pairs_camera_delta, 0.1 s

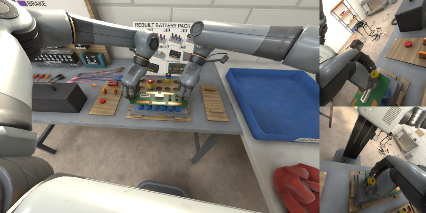R 124 -51 533, -1 62 79, -59 63 -50, 26, tips 16 25 122, 25 68 125, 6 68 124, -14 43 57. L -122 -61 542, -1 63 78, 59 -63 51, 29, tips 16 -24 124, 26 -69 124, 6 -70 124, -13 -40 66. Base. Head 9 52. Camera 496, 0 -62 -78

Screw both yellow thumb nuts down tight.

R: position x=-2 y=+0 z=+0 rotation rx=+0.0 ry=-15.8 rz=-20.7 grip=-1 thumb thumb_x=+0 thumb_y=+0 thumb_z=+0 index index_x=+0 index_y=+0 index_z=+0 middle middle_x=+0 middle_y=+0 middle_z=+0 ring ring_x=+0 ring_y=+0 ring_z=+0 | L: position x=-1 y=+0 z=+0 rotation rx=+0.0 ry=-15.4 rz=-20.3 grip=+1 thumb thumb_x=+0 thumb_y=+0 thumb_z=+0 index index_x=+0 index_y=+0 index_z=+0 middle middle_x=+0 middle_y=+0 middle_z=+0 ring ring_x=+0 ring_y=+0 ring_z=+0 | base forward=+0 left=+0 turn_left=+0.0
